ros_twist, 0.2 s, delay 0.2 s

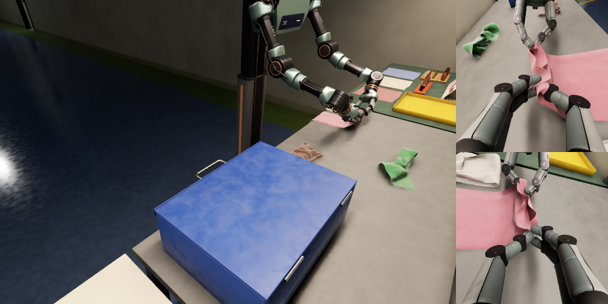R 580 -65 883, 17 76 -62, 96 0 27, 0, tips 0 -6 146, 12 6 148, -12 5 148. L 580 48 883, 16 -83 -54, -96 0 -27, 0, tips 0 15 142, 12 6 144, -12 5 143. Base. Camera 920 -1376 1458, -57 63 -54, 74 67 0

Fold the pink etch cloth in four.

right_twist: {linear: {x: -0.002, y: 0.000, z: -0.001}, angular: {x: 0.00, y: 0.00, z: 0.00}}
right_gripper: {position: 0.000}
right_thumb: {thumb_x: 0.000, thumb_y: 0.000, thumb_z: 0.000}
right_index: {index_x: 0.000, index_y: 0.000, index_z: 0.000}
right_middle: {middle_x: 0.000, middle_y: 0.000, middle_z: 0.000}
left_twist: {linear: {x: 0.000, y: 0.000, z: 0.000}, angular: {x: 0.00, y: 0.00, z: 0.00}}
left_gripper: {position: 0.000}
left_thumb: {thumb_x: 0.000, thumb_y: 0.000, thumb_z: 0.000}
left_index: {index_x: 0.000, index_y: 0.000, index_z: 0.000}
left_middle: {middle_x: 0.000, middle_y: 0.000, middle_z: 0.000}
cmd_vel: {linear: {x: 0.000, y: 0.000}, angular: {z: 0.00}}
